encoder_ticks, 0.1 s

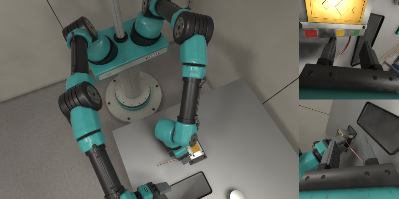R joints 5 63 40 47 75 133, 836 -178 970, 16 89 -43, 55 -44 -71, 44. L joints -21 60 72 120 -45 148, 746 -34 887, 50 19 -85, 87 -6 49, 50. Camera 791 -212 1783, -36 17 -92, 45 89 -1
2102,2760,2507,2577,2903,3565,44,1814,2727,2865,3411,1541,3730,50

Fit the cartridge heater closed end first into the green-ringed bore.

2102,2760,2507,2577,2903,3565,44,1794,2694,2887,3426,1521,3727,50
